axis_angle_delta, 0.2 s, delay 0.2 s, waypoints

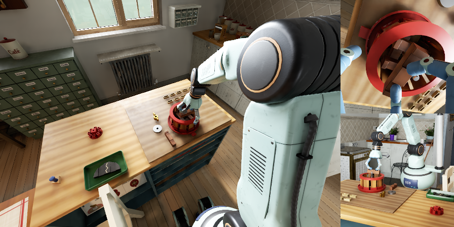R 477 -77 142, 17 3 -98, 97 14 17, 63, tips 0 -69 147, 23 11 131, -23 11 131. Base. Camera 50 184 664, 64 -22 -73, -33 -94 0

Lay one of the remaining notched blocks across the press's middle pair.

position: -0.1 0.0 -2.0; gripper: 4.9; thumb: 0.0 0.0 0.0; index: -0.4 0.0 -0.2; middle: 0.4 -0.1 -0.2
base: 0.0 0.1 0.0
